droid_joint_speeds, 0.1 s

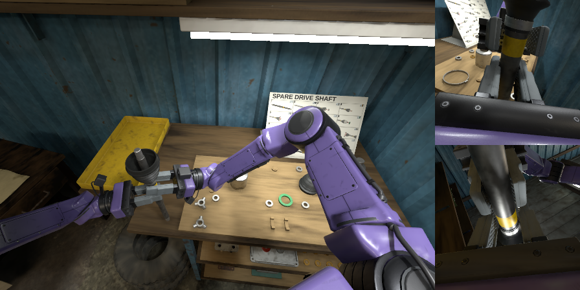R joints 99 25 36 93 -132 83 -5, 492 22 239, 6 96 29, -100 6 0, 35. L joints 93 33 48 84 55 -73 64, 490 11 191, -16 -99 0, -99 16 0, 25. Torso joints 834. Base. Head -23 45. Camera 124 -32 713, 65 -28 -71, -40 -92 0

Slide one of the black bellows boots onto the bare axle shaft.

[0.00, 0.00, 0.00, 0.00, 0.00, 0.00, 0.00, 0.47, 0.00, 0.00, 0.00, 0.00, 0.00, 0.00, 0.00, 0.85, 0.000, 0.000, 0.000, 0.00, 0.00, 0.00]
